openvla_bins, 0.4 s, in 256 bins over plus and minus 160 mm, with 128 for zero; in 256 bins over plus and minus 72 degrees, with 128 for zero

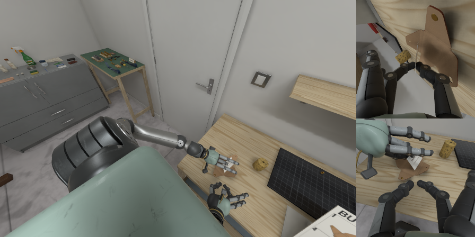R 221 339 594, 48 -23 85, 87 24 -43, 6, tips 0 -13 145, 23 103 129, 0 11 147, -23 103 129. L 273 261 700, 84 44 32, -37 2 93, 0, tips 0 8 145, 23 -85 142, 0 -6 146, -23 -77 145. Base. Head 48 47. Camera 755, 0 -68 -73

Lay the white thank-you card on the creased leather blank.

128 128 128 128 128 128 11 128 128 128 128 128 128 128 128 128 128 128 128 126 138 137 129 129 128 0 128 128 128 128 128 128 128 126 129 128 128 128 128 128 128 128 128
